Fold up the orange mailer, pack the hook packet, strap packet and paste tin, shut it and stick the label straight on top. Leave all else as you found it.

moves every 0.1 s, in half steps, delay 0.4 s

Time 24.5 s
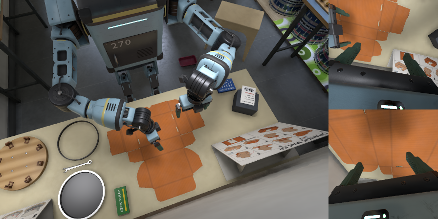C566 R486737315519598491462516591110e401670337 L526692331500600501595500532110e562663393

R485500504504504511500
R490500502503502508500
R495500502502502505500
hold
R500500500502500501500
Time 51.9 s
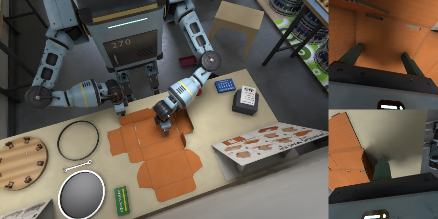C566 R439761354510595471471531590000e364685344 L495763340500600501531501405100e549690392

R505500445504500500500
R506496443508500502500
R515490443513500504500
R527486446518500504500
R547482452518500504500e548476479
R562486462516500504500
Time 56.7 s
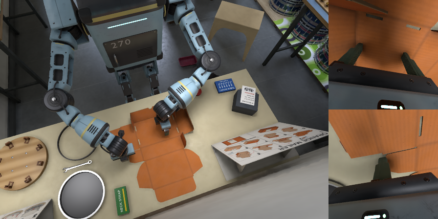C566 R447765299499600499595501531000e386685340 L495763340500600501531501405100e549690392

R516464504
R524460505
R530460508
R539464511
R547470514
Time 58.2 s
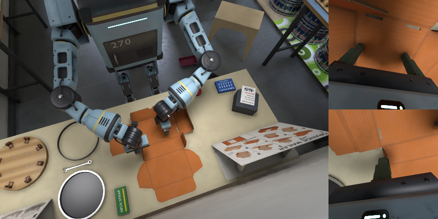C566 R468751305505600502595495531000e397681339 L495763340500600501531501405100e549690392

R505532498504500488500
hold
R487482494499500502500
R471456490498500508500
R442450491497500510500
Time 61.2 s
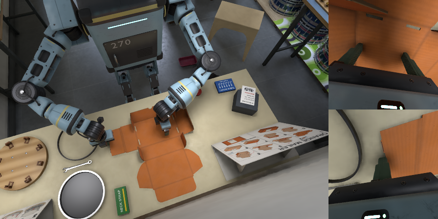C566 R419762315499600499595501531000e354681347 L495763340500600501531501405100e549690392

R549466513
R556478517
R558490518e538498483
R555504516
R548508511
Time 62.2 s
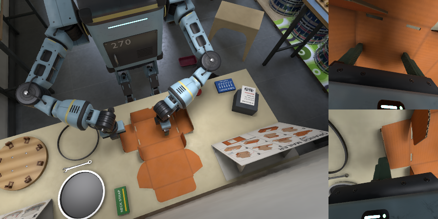C566 R439748322501600500595499531000e365679342 L495763340500600501531501405100e549690392

R520552501506500479500
R510536498
R500514496
R486488493499500506500
R468464488497500514500
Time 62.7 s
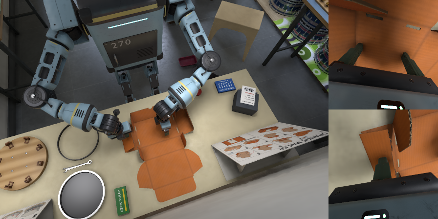C566 R448758325522597507593477530000e364688345 L495763340500600501531501405100e549690392

R445452481494500521500e481454493
R428454475492500525500
R422476472494500526500
R429504476495500524500
R470534485496500516500
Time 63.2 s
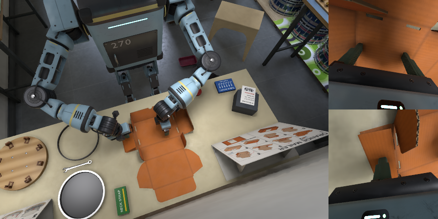C566 R444756324519598506593480530000e362683344 L495763340500600501531501405100e549690392

R510554498
R527560504
R523548503
R517532502
R513518502
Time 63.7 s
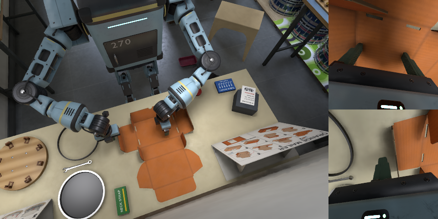C566 R430756319500600500595500531000e360682344 L495763340500600501531501405100e549690392

R514508503
R518504504
R518504504
hold
hold
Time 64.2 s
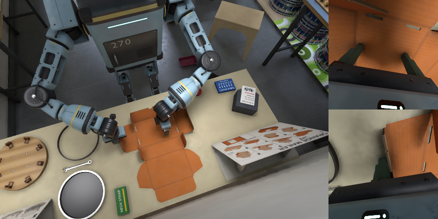C566 R435764320500600500595500531000e365686344 L495763340500600501531501405100e549690392

hold
R511496501
R513484502e501488494
R516470504e499482493
R520462505e501482494
R526456506
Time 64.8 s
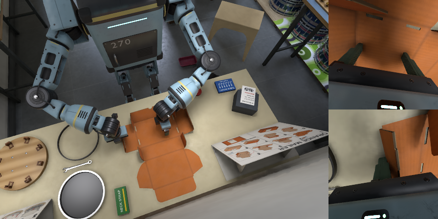C566 R436764321499600500595501531000e366686344 L495763340500600501531501405100e549690392

R533456510
R538464513
R540472513
R533484510
R520496505
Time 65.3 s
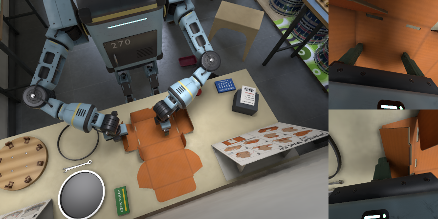C566 R438755321499600499595501531000e367681342 L495763340500600501531501405100e549690392

R491494491
R468484470
R472474439
R494474419
R520480407503500499500e551482483
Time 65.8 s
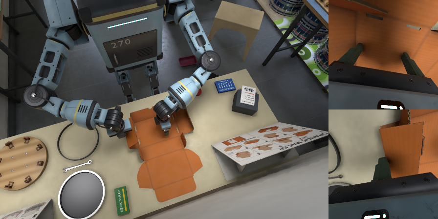C566 R444748323500600500595501531000e369679341 L495763340500600501531501405100e549690392

R541486409503500499540
R564492429502500501540
R583500459502500501540
R596502483502500501533
R595506503
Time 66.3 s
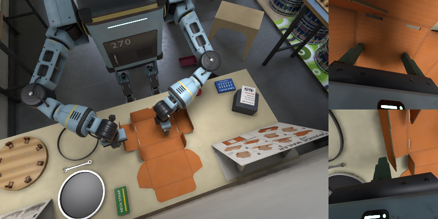C566 R442743305500600501595499531000e376675338 L495763340500600501531501405100e549690392

R568524507504500502500
R538540501507500504500
R516550495512500504500
R509550496512500504500
R504534496
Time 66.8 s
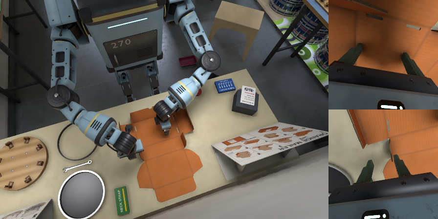C566 R464743299499600504595499531052e402677338 L495763340500600501531501405100e549690392

R502514496
hold
R499504497500500500460
R499502497500500500460
R499502497500500500460
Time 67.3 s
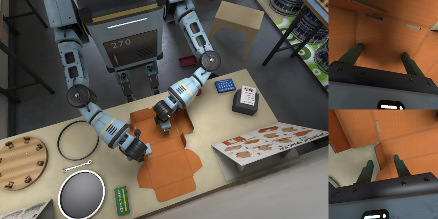C566 R468753299497599511595500531052e412681341 L495763340500600501531501405100e549690392

hold
R502504496
R502504496502500501473
hold
hold
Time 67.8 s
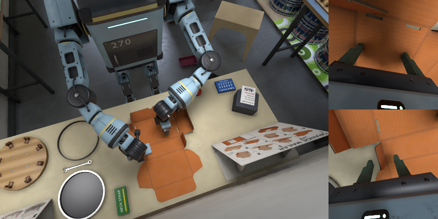C566 R467753299497599511595500531044e411681341 L495763340500600501531501405100e549690392

hold
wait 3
R500504500
R500506500
hold
hold
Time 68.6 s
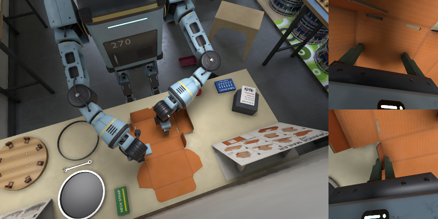C566 R467753299496599512595500531009e412681341 L495763340500600501531501405100e549690392

hold
R502502496500500500497
hold
hold
R499502497500500500497
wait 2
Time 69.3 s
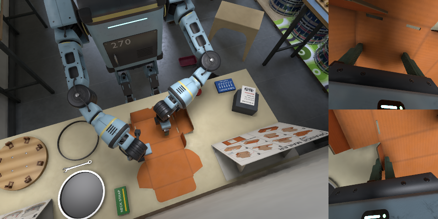C566 R467753299496599511595500531003e412681341 L495763340500600501531501405100e549690392

R500500500500500500505
R497496505
R496492513e476490490
R495488520498500499500
R491488527495500497500
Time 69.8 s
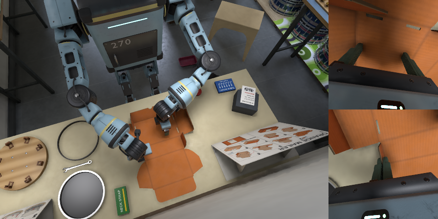C566 R467753299497599511595500531002e411681341 L495763340500600501531501405100e549690392

R488488532490500497500
R487490540487500496500
R487496545487498496500
R487502549487498496500
R486510551488498496500
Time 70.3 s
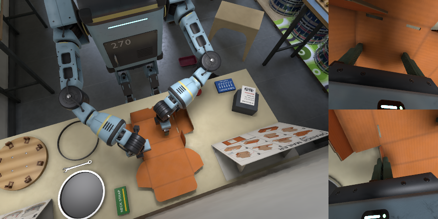C566 R466751304499600505595500531003e399680338 L495763340500600501530501405100e549690392

R487518549488498496500
R487524545486498497500
R488530541486498497500
R488534537488498496500
R490538533492498498500
